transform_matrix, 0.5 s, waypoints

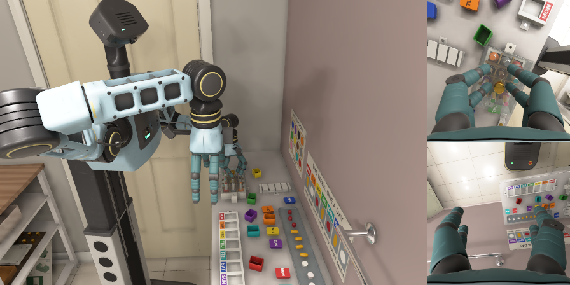R 364 -304 456, 0 0 -100, 0 100 0, 112, tips 19 -66 131, 19 66 131, -19 66 131, -19 -66 131. L 365 249 107, 12 -23 -97, -89 -45 0, 26, tips 18 21 131, 19 -21 131, -19 -20 131, -19 20 131. Base. Camera 471 -840 831, -15 87 -46, 99 14 -5
right matrix: -1.000 0.002 -0.002 0.364 0.002 1.000 0.001 -0.304 0.002 0.001 -1.000 0.456; gripper: 0.112; thumb: 0.019 -0.066 0.131; index: 0.019 0.066 0.131; middle: -0.019 0.066 0.131; ring: -0.019 -0.066 0.131
left matrix: 0.437 -0.892 0.117 0.365 -0.861 -0.453 -0.230 0.249 0.258 0.000 -0.966 0.107; gripper: 0.026; thumb: 0.018 0.021 0.131; index: 0.019 -0.021 0.131; middle: -0.019 -0.020 0.131; ring: -0.019 0.020 0.131
base: 0.000 0.000 0.000

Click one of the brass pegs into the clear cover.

left matrix: 0.398 -0.914 0.077 0.326 -0.901 -0.406 -0.156 0.331 0.174 -0.007 -0.985 0.109; gripper: 0.024
